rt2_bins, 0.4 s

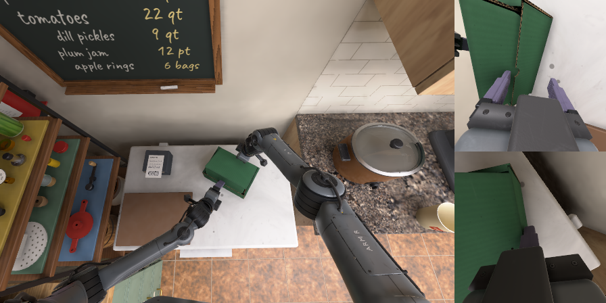R 547 -17 930, 10 24 -97, 93 -36 0, 0. L 362 68 936, 60 -23 -76, -71 28 -65, 80. Base. Camera 216 7 1829, 36 4 -93, 12 -99 0

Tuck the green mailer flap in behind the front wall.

0 128 128 128 128 128 128 255 105 137 137 128 128 128 52 128 128 128
